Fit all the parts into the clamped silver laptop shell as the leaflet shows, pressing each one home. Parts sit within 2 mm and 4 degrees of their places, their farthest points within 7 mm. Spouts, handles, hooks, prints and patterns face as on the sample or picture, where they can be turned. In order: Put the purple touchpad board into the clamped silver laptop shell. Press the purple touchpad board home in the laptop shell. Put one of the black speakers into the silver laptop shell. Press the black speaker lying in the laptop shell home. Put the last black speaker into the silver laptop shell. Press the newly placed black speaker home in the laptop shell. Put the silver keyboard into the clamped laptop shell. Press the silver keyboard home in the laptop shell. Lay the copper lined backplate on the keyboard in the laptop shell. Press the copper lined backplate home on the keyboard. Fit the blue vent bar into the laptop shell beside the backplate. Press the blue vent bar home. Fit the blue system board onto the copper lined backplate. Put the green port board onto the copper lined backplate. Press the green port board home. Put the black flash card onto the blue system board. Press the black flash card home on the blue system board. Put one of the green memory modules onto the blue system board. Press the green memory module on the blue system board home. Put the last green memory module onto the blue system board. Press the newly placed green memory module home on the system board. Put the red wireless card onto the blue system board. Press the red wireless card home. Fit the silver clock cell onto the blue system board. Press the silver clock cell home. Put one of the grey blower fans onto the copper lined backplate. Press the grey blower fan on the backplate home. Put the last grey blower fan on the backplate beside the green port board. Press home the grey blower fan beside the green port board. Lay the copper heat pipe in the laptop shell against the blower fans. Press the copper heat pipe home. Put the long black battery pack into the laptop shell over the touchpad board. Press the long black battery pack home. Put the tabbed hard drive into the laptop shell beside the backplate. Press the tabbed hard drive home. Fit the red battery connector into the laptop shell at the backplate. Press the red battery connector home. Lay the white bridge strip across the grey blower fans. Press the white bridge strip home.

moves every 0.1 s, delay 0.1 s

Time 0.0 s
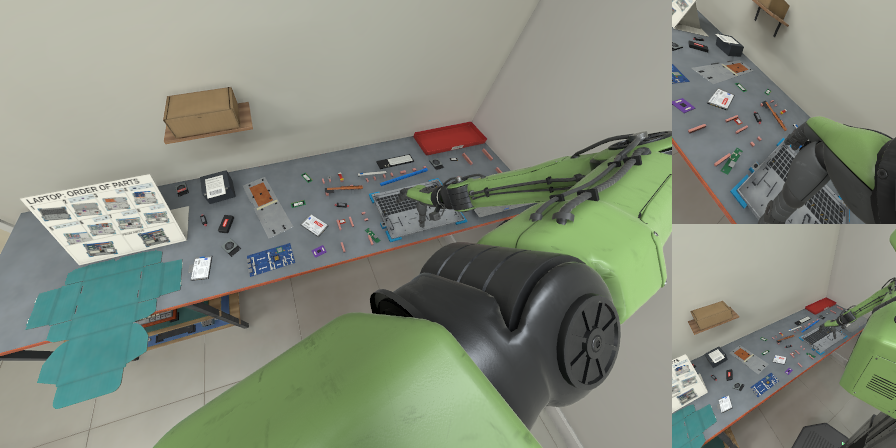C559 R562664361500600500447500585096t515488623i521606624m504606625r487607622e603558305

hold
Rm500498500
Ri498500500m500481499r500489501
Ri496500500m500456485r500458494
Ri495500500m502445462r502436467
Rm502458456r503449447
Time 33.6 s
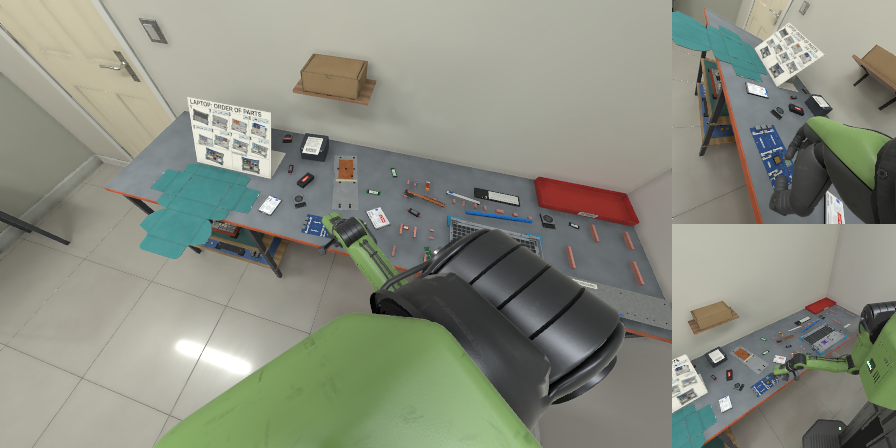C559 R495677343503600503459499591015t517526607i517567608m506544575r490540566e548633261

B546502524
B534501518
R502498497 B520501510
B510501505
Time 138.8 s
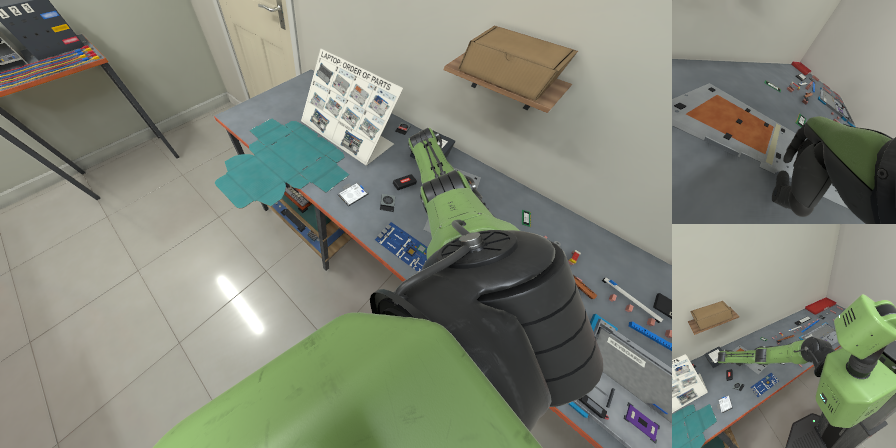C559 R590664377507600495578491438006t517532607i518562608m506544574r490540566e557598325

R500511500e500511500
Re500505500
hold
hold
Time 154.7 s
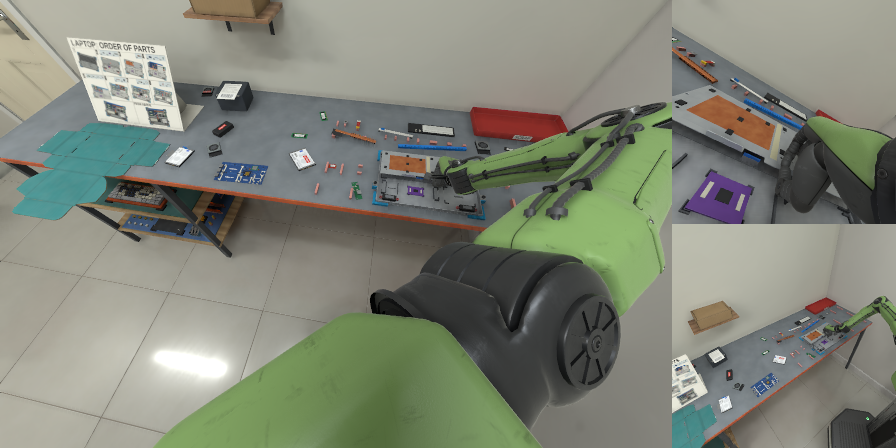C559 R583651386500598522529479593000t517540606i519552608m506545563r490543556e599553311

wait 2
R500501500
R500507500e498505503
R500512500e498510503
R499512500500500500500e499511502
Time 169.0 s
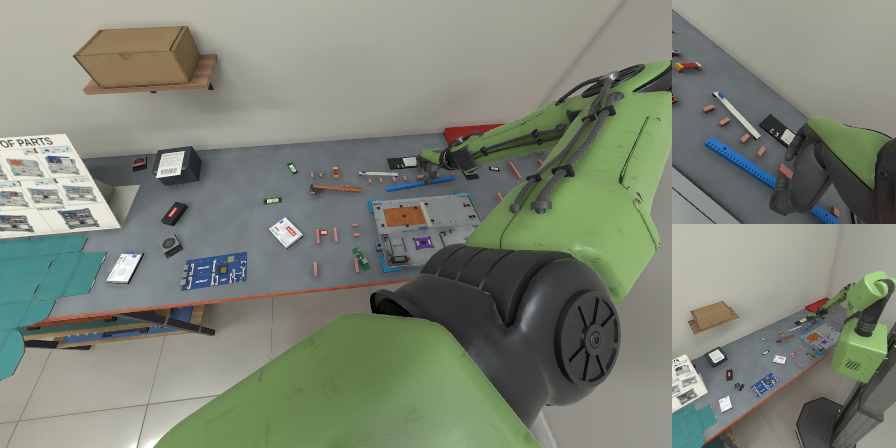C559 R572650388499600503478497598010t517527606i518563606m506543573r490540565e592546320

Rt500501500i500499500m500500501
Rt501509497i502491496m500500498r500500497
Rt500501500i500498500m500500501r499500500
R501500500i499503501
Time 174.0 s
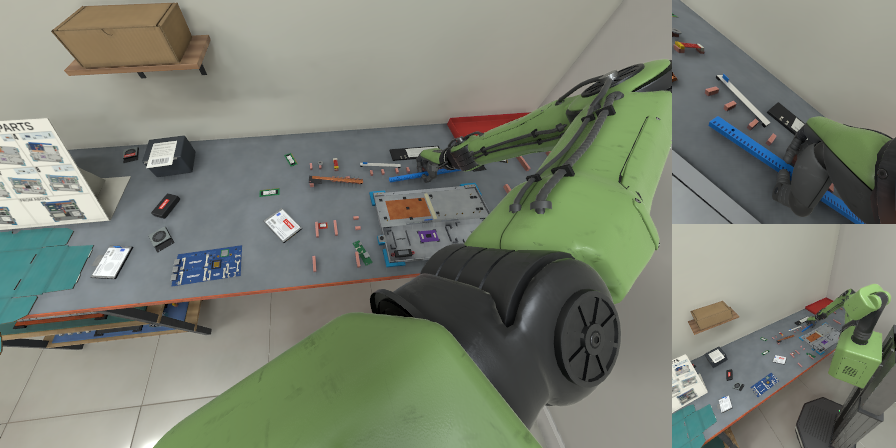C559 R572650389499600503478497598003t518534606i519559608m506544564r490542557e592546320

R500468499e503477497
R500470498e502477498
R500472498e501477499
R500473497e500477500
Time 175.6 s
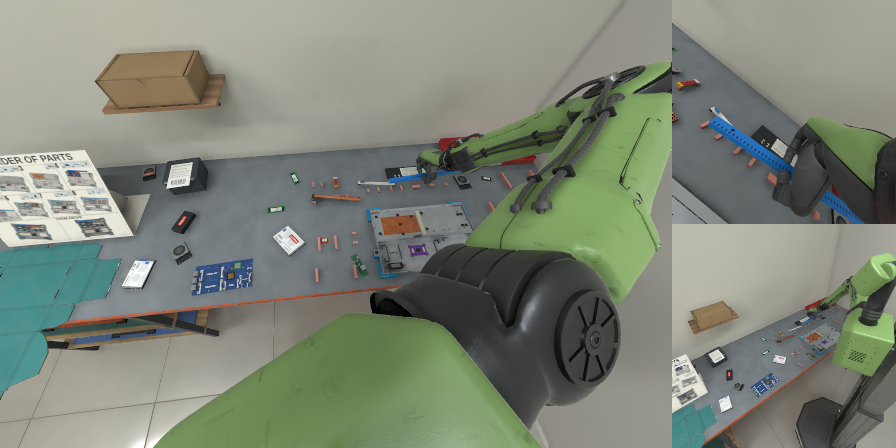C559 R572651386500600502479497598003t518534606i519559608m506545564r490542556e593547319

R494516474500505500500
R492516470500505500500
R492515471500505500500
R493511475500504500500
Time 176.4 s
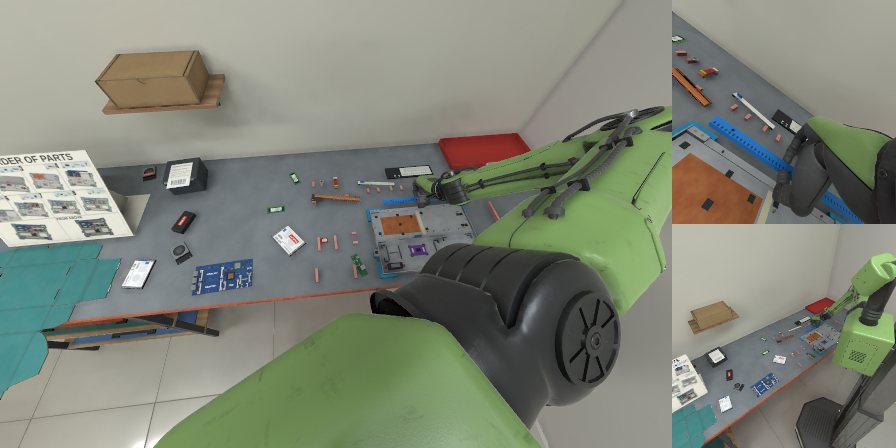C559 R568660370500600503489497599003t518534606i519559608m506545564r490542556e600554311

R500500500
R500501500
R500506500e499505501
R500513500e499513501
R500520500e500519500
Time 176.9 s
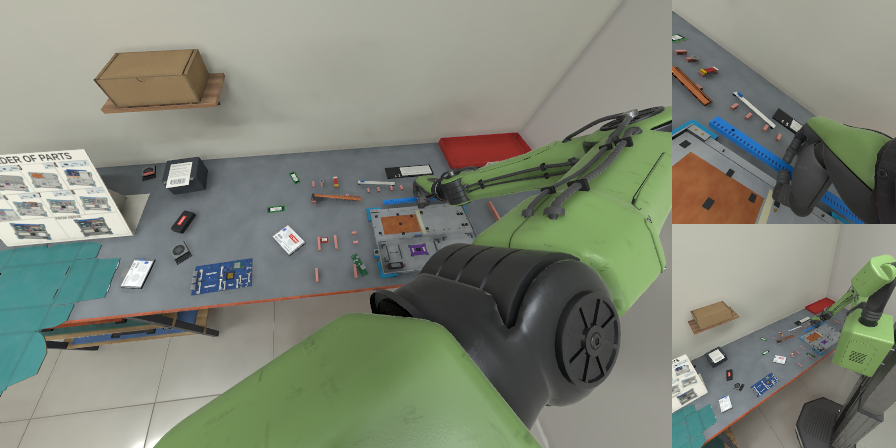C559 R568660370500600503489497599003t518534606i519559608m506545564r490542556e600554311

R499523500e500522500
R499520500e499520501
R499512500e499512501
hold
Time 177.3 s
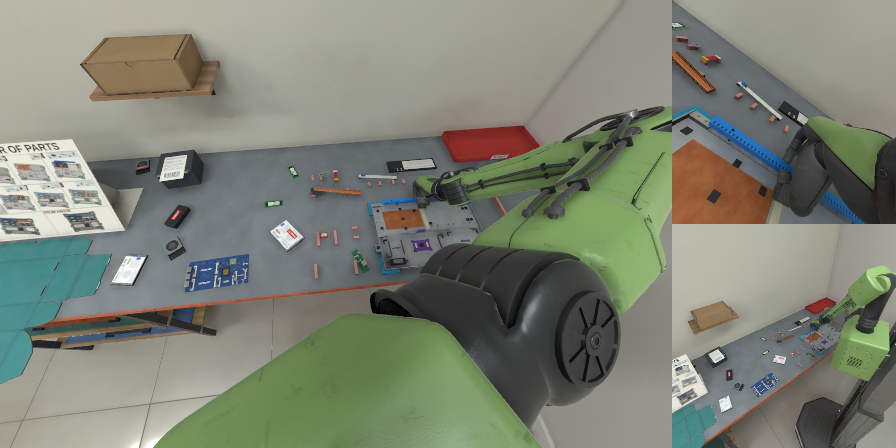C559 R568660370500600503489497599003t518534606i519559608m506545564r490542556e600553311

hold
Rt500504499i501494497m500500499r500501499
R501499500501501500500
R501499501502501500500
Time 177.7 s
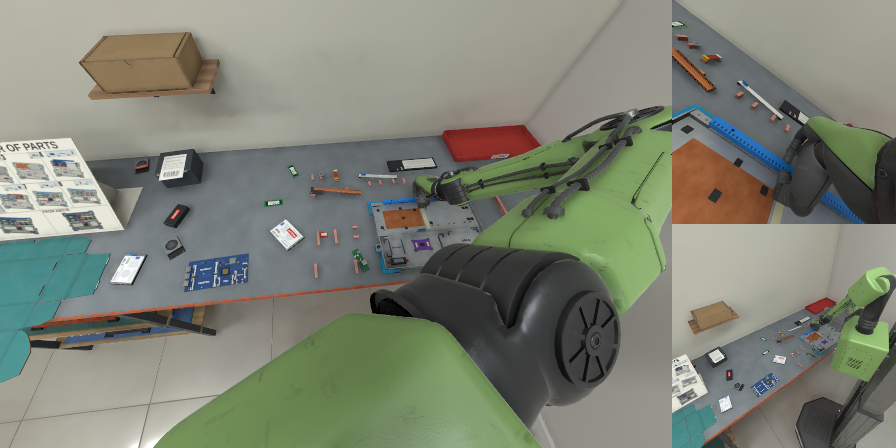C559 R568660370500600503489497599003t518534606i519559607m506545563r489543556e600553311

hold
hold
hold
R499500501500499500500
hold
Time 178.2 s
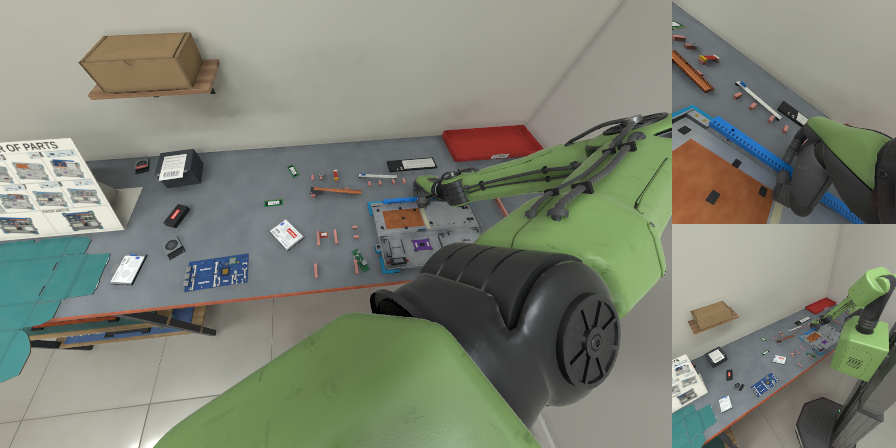C559 R568660370500600504489496599003t518533606i519559607m506545563r489543555e601555309

hold
R500500500
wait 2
R500504500e501506499
R500509500e501511499
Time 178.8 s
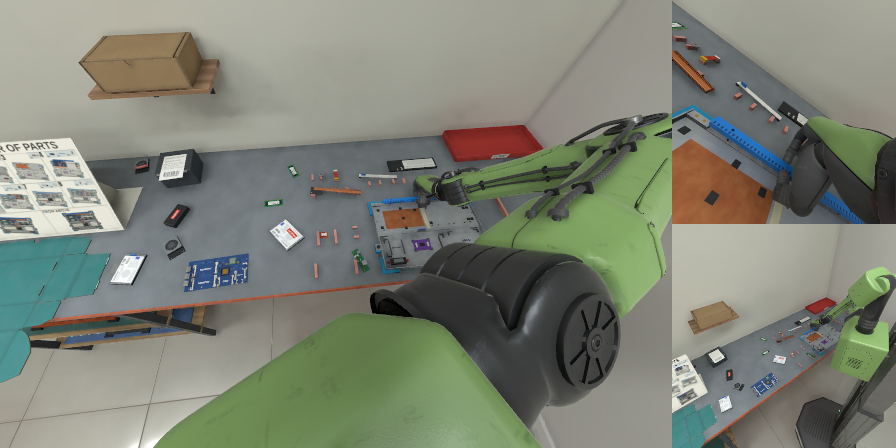C559 R568660370500600504489496599003t518533606i519559607m506545563r489543555e601555309

R499512500e501513499
R499508500e500509500
hold
hold
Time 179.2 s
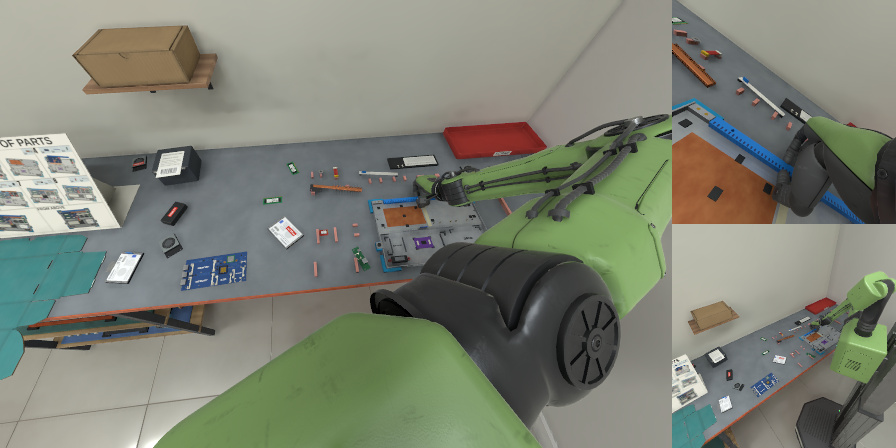C559 R568660370500600505489495599003t518533606i519559607m506545563r489543555e601555309

Ri501495497
Rt500502499i500498499
Rt500499500i500501500
Rt500498500i500502500
Rt500496501i500503500
Rt500495502i500504500
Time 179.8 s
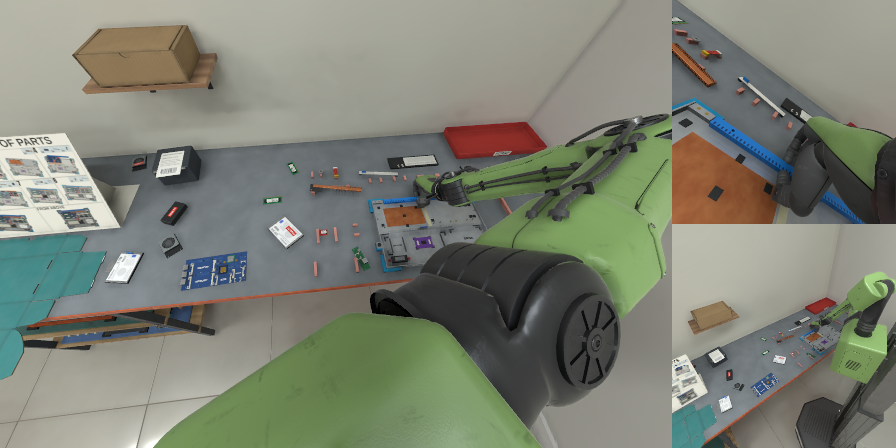C559 R568660370500600505489495599006t518532606i518560608m506545563r489543555e601555309

Rt500498500m500500502r500499502
Ri499503500m500499506r500499505
Rr500499505
Rm500500506r500499505
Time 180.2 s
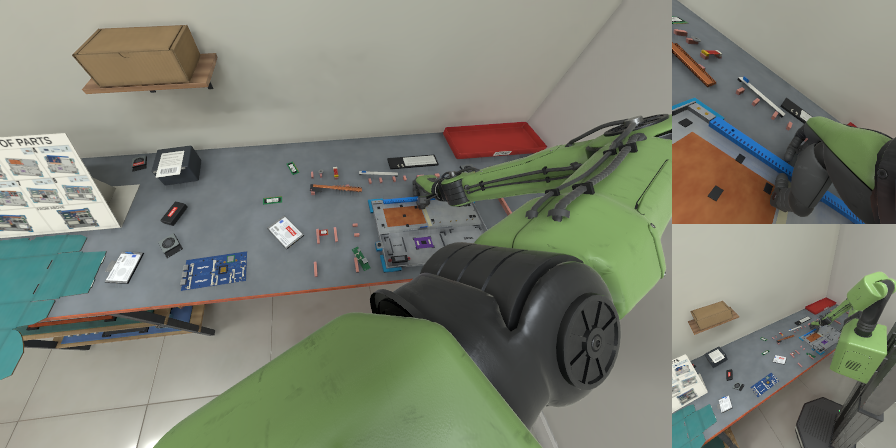C559 R568660370500600505489495599010t518529607i518564608m506544567r490542559e601555309

Rm500500506r500499505
Rr500499504
Rm500500502r500499503
Rm500500501
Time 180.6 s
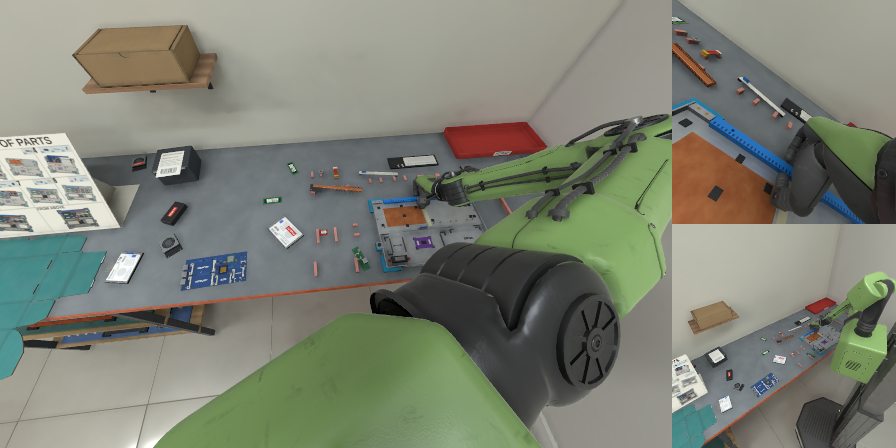C559 R568660370500600505489495599010t518529606i517565608m506544573r490541565e601555309

R500496500m500500501e500496500
R500488500r500500501e500489500
R500481500e500482499
R500479499e501481499
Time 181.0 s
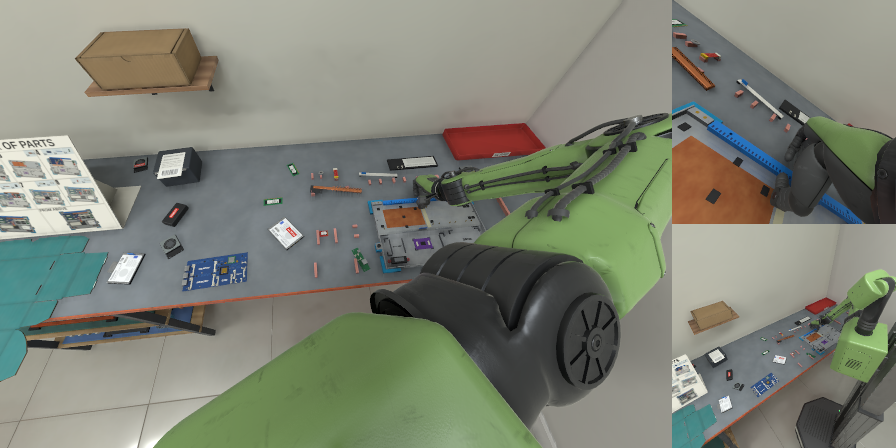C559 R568660370500600505489495599010t518529606i517565608m506543574r490540566e601555309

R500484499e501486499
hold
hold
hold
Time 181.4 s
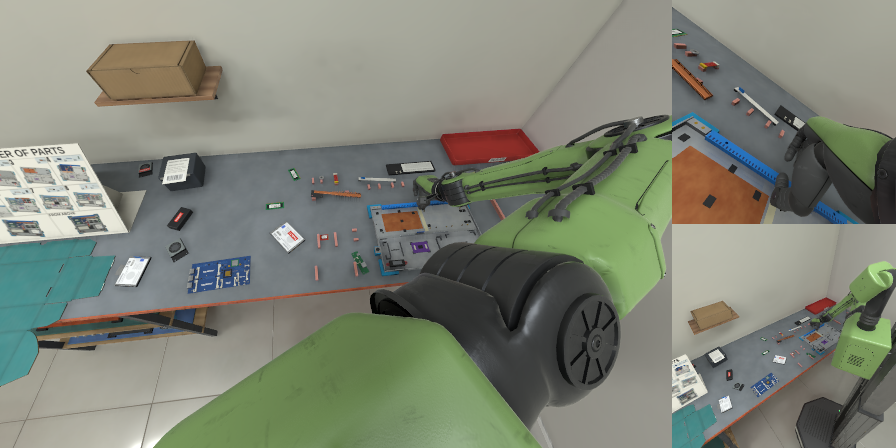C559 R568660370500600505489495599010t518529606i517565608m506543574r490540566e601555309

hold
hold
Rt501500500i500501501
Rt518509503i499509507m500500509r500499503
Rt538526498i500540509m498517538r500500520
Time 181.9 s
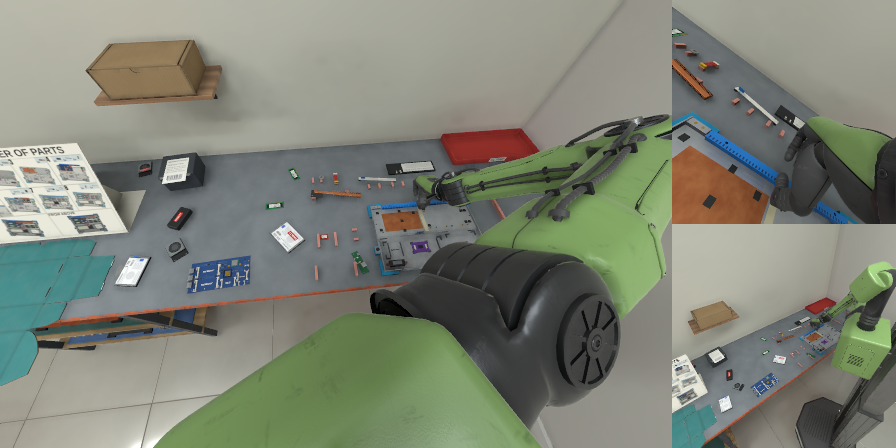C559 R568660370500600505489495599010t522530608i517568610m506543576r490540567e601555309

Rt545544486i503563498m497565550r497532550
Rt530555472i508562484m498599524r493585542
Rt502553467i509539480m500592489r493601510
Rt488535477i507516487r496573482
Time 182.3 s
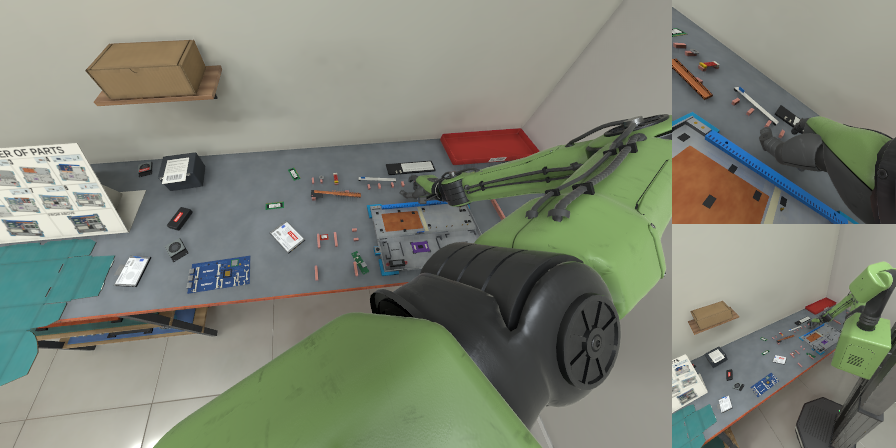C559 R568660370500600505489495599034t569587584i523638603m503635617r483615619e601555309

Rt491515489i503501499m501511492r500520489
Rt498498502i496484515m500487510r501499500
Rt498481511i491454528m499443521r502465517
Rt487467514i491425525m501407494r504421503
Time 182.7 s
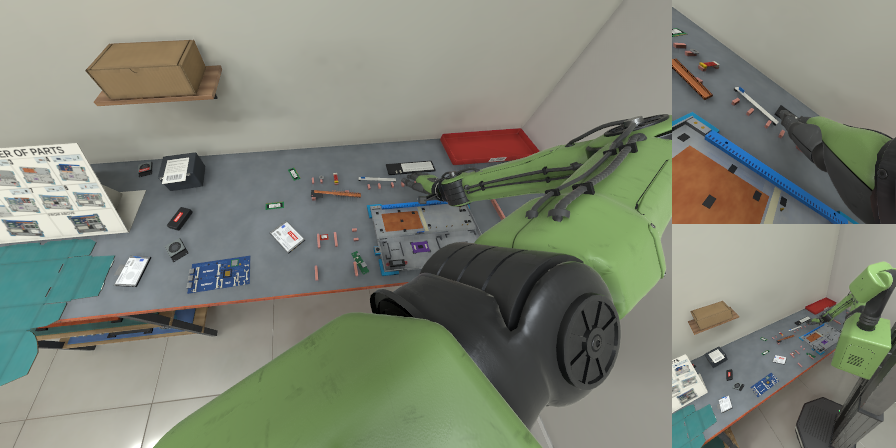C559 R568660370500600505489495599015t558597580i521625614m504630619r484629610e601555309

Rt474457506i496428512m502414461r506411470
Rt468459495i500450499m502452454r506439450
Rt477472495i501479496m501487473r503479460
Rt487487495i500492498m501497493
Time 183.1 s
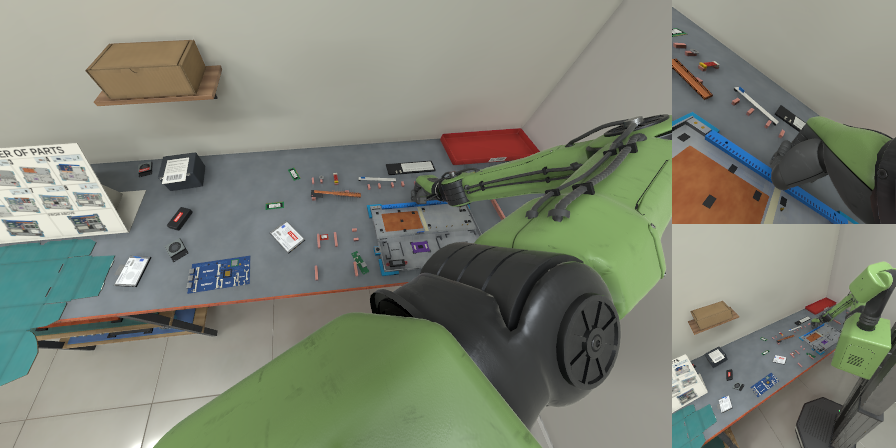C559 R568660370500600505489495599000t527549583i517552626m506544580r490540573e601555309

Rt496497498i500495498m500499494r500499494
Rt498498498i500498499r500500496
R499500498500500499500i500498500
R499500497500501498500
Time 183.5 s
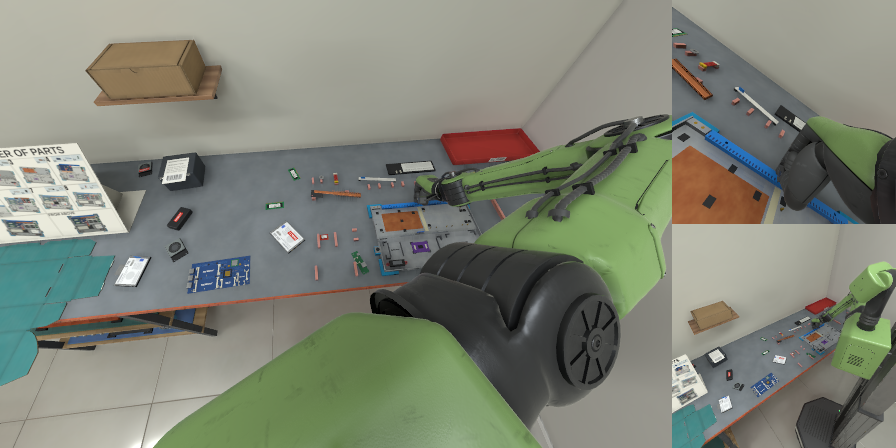C559 R568660370500600505489495599000t522545581i517548624m506543575r490540567e601555309

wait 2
Ri500501500
hold
R499501500
R499506500e501508498
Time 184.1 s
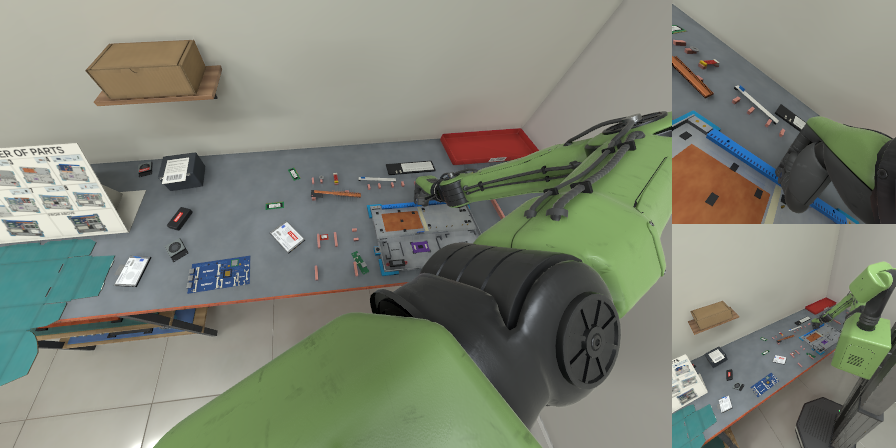C559 R568660370501600505489496599000t521544580i518546624m506543574r490540566e601555310

R499511500e501513498
R500513500i500502501e501515499
R500510499500500500500i499505502e500510499
hold
